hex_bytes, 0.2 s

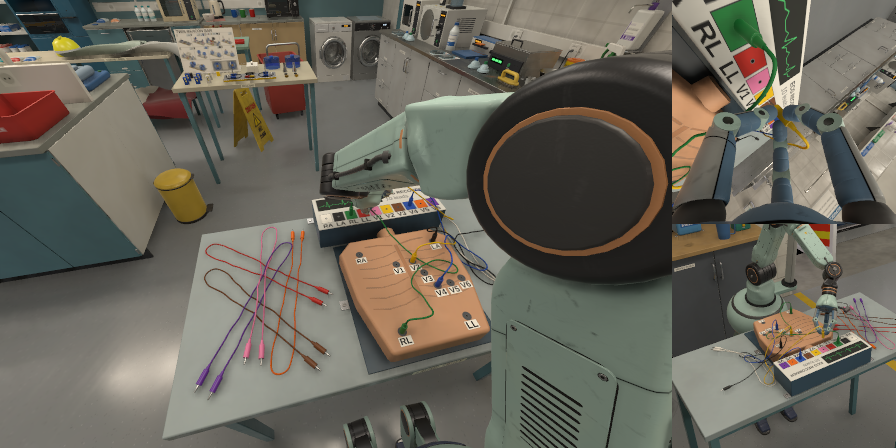R 111 430 531, 41 67 62, 35 -74 57, 10, tips 0 -18 147, 11 1 146, -10 0 145. Base. Head -13 46. Camera 587, 0 72 70, 100 0 0

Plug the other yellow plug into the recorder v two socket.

7CD7D28C4800800800FFF800800800800800800800800800800800800800800
